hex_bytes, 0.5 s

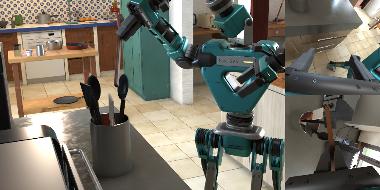R -67 155 1237, -65 66 -37, -43 -72 -54, 15. L 330 358 1311, -70 65 30, 20 -22 95, 94. Camera 575, -1 28 96, 100 4 0

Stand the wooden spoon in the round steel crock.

99584E8138C572D387FFF800800800800800800000
